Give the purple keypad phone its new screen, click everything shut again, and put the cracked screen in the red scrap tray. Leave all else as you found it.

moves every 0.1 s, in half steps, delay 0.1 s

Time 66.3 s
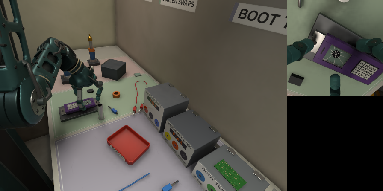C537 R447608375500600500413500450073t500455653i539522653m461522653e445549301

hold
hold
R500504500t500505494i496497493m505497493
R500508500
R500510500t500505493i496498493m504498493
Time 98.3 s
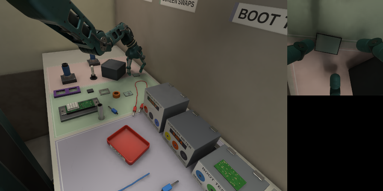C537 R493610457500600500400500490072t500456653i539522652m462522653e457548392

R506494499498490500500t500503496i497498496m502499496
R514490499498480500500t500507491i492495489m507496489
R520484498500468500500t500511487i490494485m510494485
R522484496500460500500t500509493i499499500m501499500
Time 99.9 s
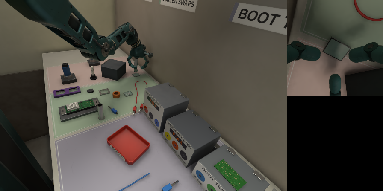C537 R499609456500600499409500459045t500468637i526515636m473515636e460552387

R502536502502502500500
R502534500
R500528498
hold
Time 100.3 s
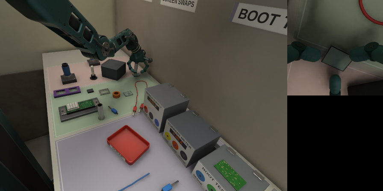C537 R499617456500600500408500460046t500469636i527516637m473516636e460551388

R500504500
hold
hold
Rt500501500i497499500m502499500
Rt500504500i496498500m504498500
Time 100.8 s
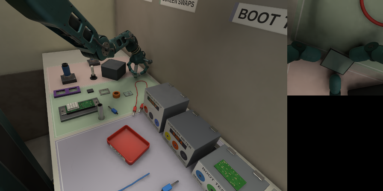C537 R499617456500600500408500460045t500469636i527515637m473516636e460551388

Ri496498500m504498500
Rt500501500i499499500m501500500
Rt500502499i496498498m503498498
Rt500503499m504498498
Rt500503499i495497498
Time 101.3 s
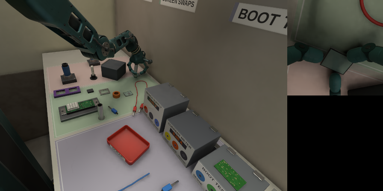C537 R499617456500600500408500460039t500473636i524514637m475514636e460551388

Ri495497497
hold
R500496500
R500490500
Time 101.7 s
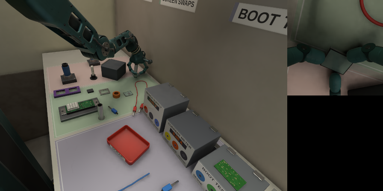C537 R499617456500600500408500460037t500475635i524514636m475514636e460551388

R500482500
R500474500
R500470500
R500474500
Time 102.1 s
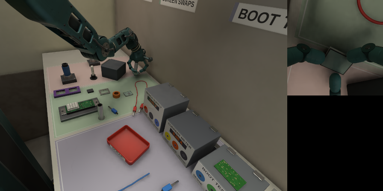C537 R499612456500600500408500460037t500475635i523514636m475514637e460552387

R500482500
R500490500
hold
hold
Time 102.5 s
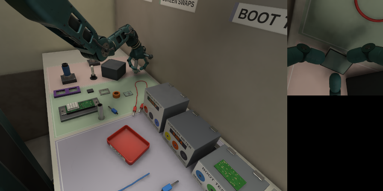C537 R499610456500600500408500460037t500475635i523514636m475514637e460552387

hold
R500496500
R500484500e500482502
R500468500e500464502
R500452502e500452502
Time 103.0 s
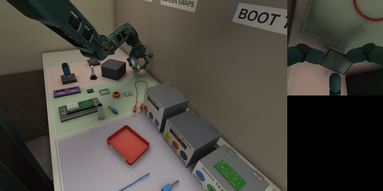C537 R499607456500600500408500460037t500475635i523514636m475514637e460551387

R500444500e500454502
R500444500e500454502
R500452498e500454500
R500454498e500454500
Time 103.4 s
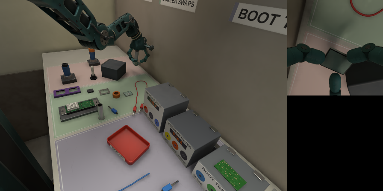C537 R499595456500600500408500460037t500475635i523514636m475514637e460539387

R500456500e500454502
R500462500e500454502
R500476500e500462502
hold
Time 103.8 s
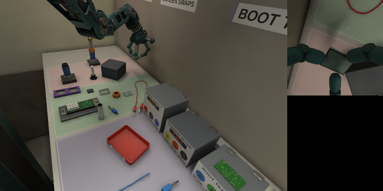C537 R499588456500600500408500460037t500475635i523514636m475514637e460531387

hold
hold
hold
hold
R491496485
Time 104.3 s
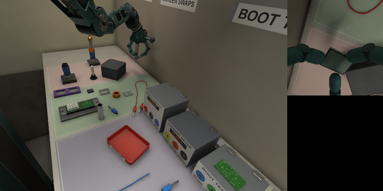C537 R499587457500600500408500460037t500475635i523514636m475514637e460529387

R482492471504500499500
R469492449511500496500
R458494431520500490500
R446500413528498486500
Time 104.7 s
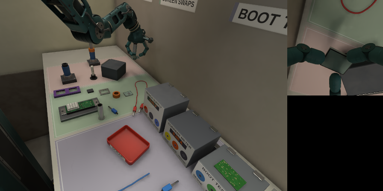C537 R494586449502600506408505461037t500475635i523514636m475514637e454541374

R442504406534496485500
R442508404536496485500
R442510404532496487500
R442514404523496491500
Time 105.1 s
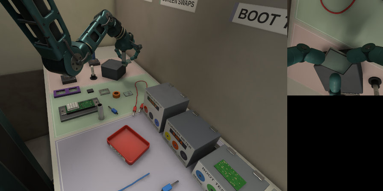C537 R483587431513595529411524462037t500475635i523514636m475514637e442553341

R443516407512496498500
R443518409502496502500
R443520411495496503500
R443522411487496507500
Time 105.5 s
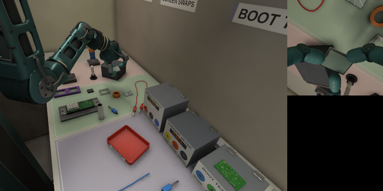C537 R472589414514592537412529462037t500475635i523514636m475514637e438554322

R445522411478496511500
R445526411472496514500
R446528413468496515500
R447532417470496512500
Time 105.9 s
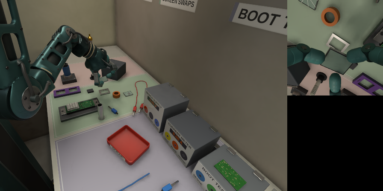C537 R460594395508597525412518456037t500475635i523514636m475514637e439551308

R448534423474496511500
R458536433479498508500
R469536449489498504500
R482534473
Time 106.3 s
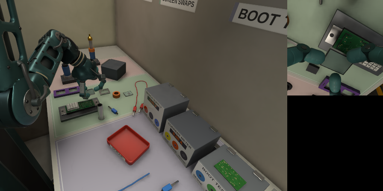C537 R450601378500600507412503453037t500475635i523514636m475514637e444549301

R494530489498500500500
R498516500
R498506502
hold
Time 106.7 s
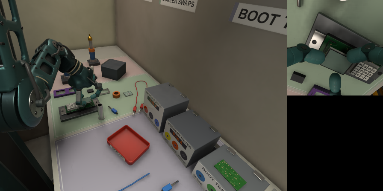C537 R447607375500600505412502452037t500475635i523514636m475514637e446548299

hold
hold
R504508499
R504516499498498500500
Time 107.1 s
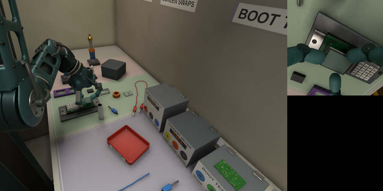C537 R447607375499600505412502452037t500475635i523514636m475514637e446548299

R504518499
R502514502
R500510500
hold
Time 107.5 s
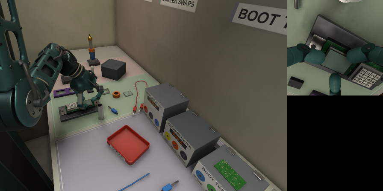C537 R448611375499600504413501451037t500475635i523514636m475514637e445548299

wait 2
Ri496498498
Rt500497501i499500499m502499499
Rt500495501i503501500m499501500
Rt500494501i504502500m498501500
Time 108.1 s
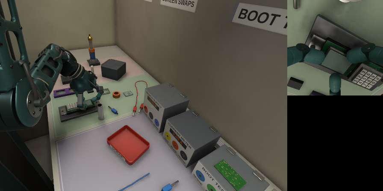C537 R448611375499600504413501451038t500474636i524514636m475514637e446548299

Rm497502500
Rm498501500
hold
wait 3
R500494500
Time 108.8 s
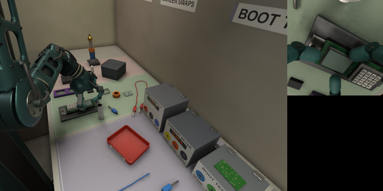C537 R448611375499600504413501451046t500469636i527516636m473516637e446548299

R500486500
R500480500
R500480500
R500486500
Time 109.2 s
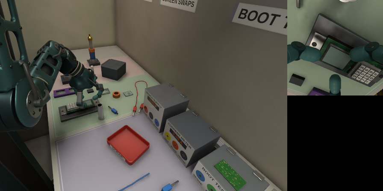C537 R448608375499600504413501451046t500469636i527516636m473516637e446548299

hold
hold
hold
R485502495501500496500
R471504487500498492500
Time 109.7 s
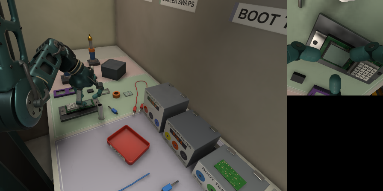C537 R448607375499600504413501451046t500469636i527516636m473516637e446548299

R460506482502498487500
R457508480502498487500
R466510484502498491500
R480510490499500496500
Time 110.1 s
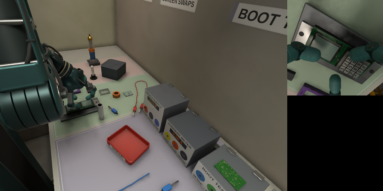C537 R441608371507600506414509450046t500469636i527516636m473516637e456548304

R491506496
hold
R500500498
hold
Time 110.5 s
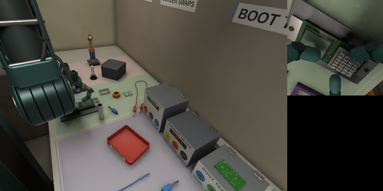C537 R438609370509599505414511451046t500469636i527516636m473516637e458548307

hold
R502502498
R501502496500498500500
R503502493
R502500491
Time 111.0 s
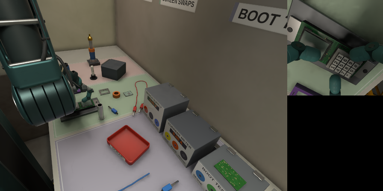C537 R438609369509599505414510450046t500469636i527516636m473516637e459548306

R503500493
R503500495
R502500498
hold
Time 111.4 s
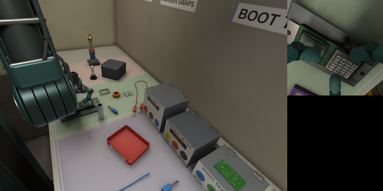C537 R439609368509599505414510450046t500469636i527516636m473516637e460548305

R498498502
R497496507
R500486508
R501480506
R503484504
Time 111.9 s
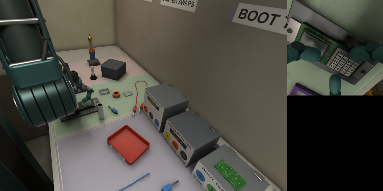C537 R438608369509599505414510450046t500469636i527516636m473516637e459548306

hold
hold
hold
R506498511t500496506i504503506m496502506
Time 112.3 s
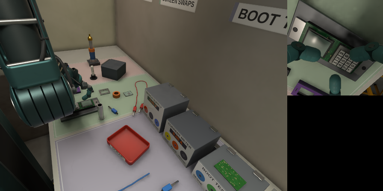C537 R439606369509599505414510450046t500469636i527516636m473516637e459548305

R513494526t500496505
R523494544502502502500t500497503m497502504
R533494561505504503500
R544498575505504505500
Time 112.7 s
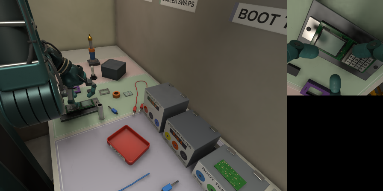C537 R443605378508600506413510451055t500465641i532518642m469518642e451549305

R549504582502504508500
R552510587497506507500t500499501
R550512588493506507500
R544516579491504506500
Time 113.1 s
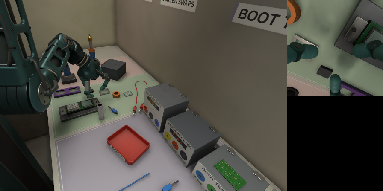C537 R454607395502600504411504454056t500464642i532518642m469518642e440553319

R538520566493504504500
R525520544494502501500
R515516525
R506510511
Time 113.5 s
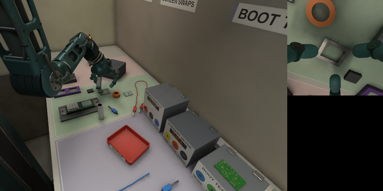C537 R459610405500600499411500455056t500464642i532518642m469518642e439554331

hold
hold
R496510503
R495520503502500500500
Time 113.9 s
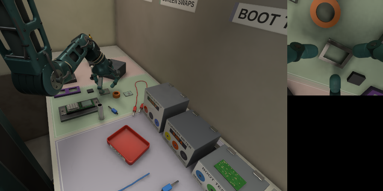C537 R460612406500600500410500455056t500464642i532518642m469518642e439554332

R496524501
R498522498
R500514500
R500504500
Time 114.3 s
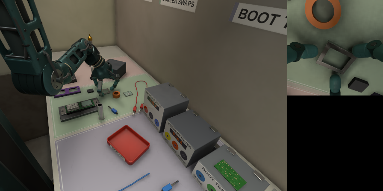C537 R459616406500600500411500455056t500464642i532518642m469518642e439554332

hold
hold
R500504500t500502498i498499496m502499496
R500508500t500505494i496498494m504498494
Ri496498495m504498495
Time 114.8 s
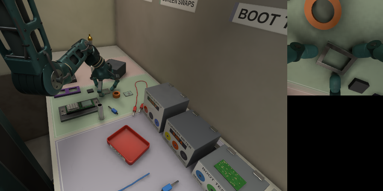C537 R459617406500600501411500455053t500465641i530517640m470517640e439554332

R500502500i496498498m504498498
Ri500500499m500500499
Rt500501501
Rt500500502i499500500m500500499
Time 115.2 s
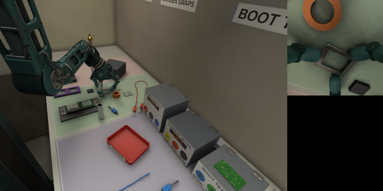C537 R459617406500600501410501455047t500469636i528516637m472516637e439554332

Ri497498499m503498499
Rt500502500i494496498m506497498
Rt500503499i492496497m508496497
Rt500503499
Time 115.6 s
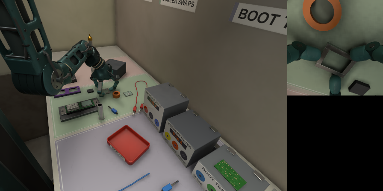C537 R459617406500600501410500455047t500469638i528516637m472516636e439554332

hold
hold
R500494500
R500488500
R500478500
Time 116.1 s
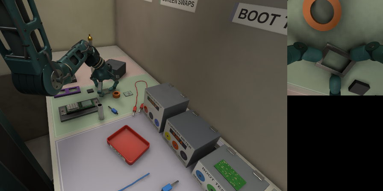C537 R459617406500600501410501455046t500471637i528516637m472516637e439554332

R499470496
R492466479500498500500
R483466456
R474470430500496500500
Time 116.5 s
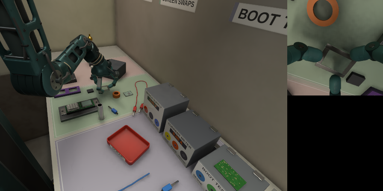C537 R458610404500600501411501455046t500471637i528516637m472516637e439554328

R468472413500496500500
R465476405498494500500
R465482407
R470492420498496500500
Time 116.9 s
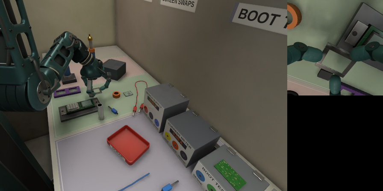C537 R451605386501600501412501452046t500471637i528516637m472516637e442551309

R478502439
R487516466
R493524487500500502500
R498518498
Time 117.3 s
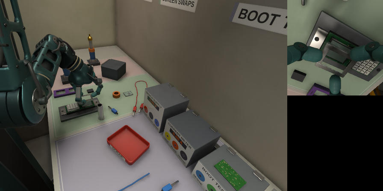C537 R447606375501600500413501451046t500471637i528516637m472516637e446549301

hold
hold
hold
R500508500502500500500
R502514500504502497500
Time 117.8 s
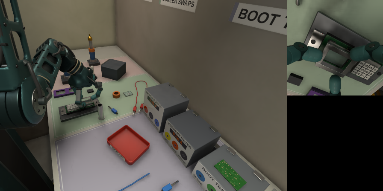C537 R447608375500600501413500451046t500471637i528516637m472516637e446548301

R502516498
R500514498
R500508500
hold
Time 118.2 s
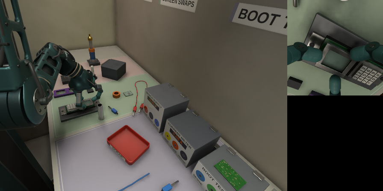C537 R447611374501600502413502451046t500471637i528516637m472516637e447548301

R500500500
hold
Rt500501499i494497497m506497498
Rt500501500i498499499m502499499
Rt500499500i500500501m499500500
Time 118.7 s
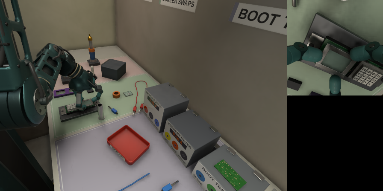C537 R447611375501600502413502451046t500471637i528516637m472516637e447548301

Rt500498500i501501502m499501501
Rt500497500i502501504m498501503
Rt500495503i503502505m497502505
Ri501501502m499501502
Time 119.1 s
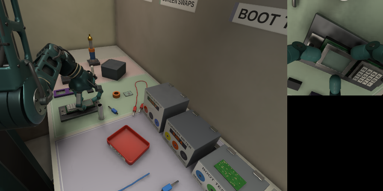C537 R447611375501600502413502451051t500468638i530517641m470517640e447548301

Ri500500499
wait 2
R500496500
R500490500
R500484500
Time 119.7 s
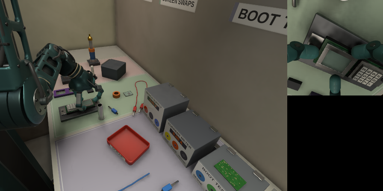C537 R447610375501600502413502451053t500465640i530517640m470517640e447548301

R500482500
R500488500
hold
hold
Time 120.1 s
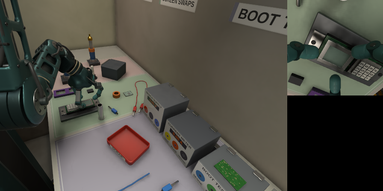C537 R447608375501600502413502451053t500465640i530517640m470517640e447548301

hold
R500500500498498500500t500506496i495497496m505497496
R500500500496498503500t500512496i491495496m510494496
Rt500502498i497498499m503498499
R500502500t500507495i490494493m510494493
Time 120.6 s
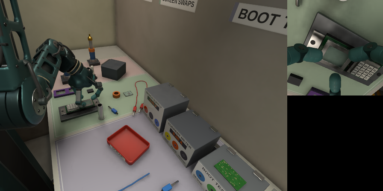C537 R447608374500600501413500451038t500473637i524514637m476514637e446548301

Rt500497500i496498500m504498500
Rt500503501
Rt500506499i496498499m503498499
R498502498t500515493i486492490m513492490
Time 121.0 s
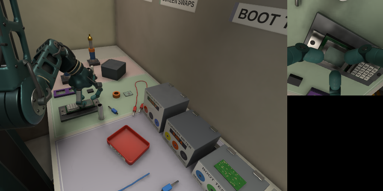C537 R447608374500600501413500451031t500474636i520512636m480511636e446548301

Rt500499500i499500500m500500501
Rt500496503i505503504m495503504
hold
hold
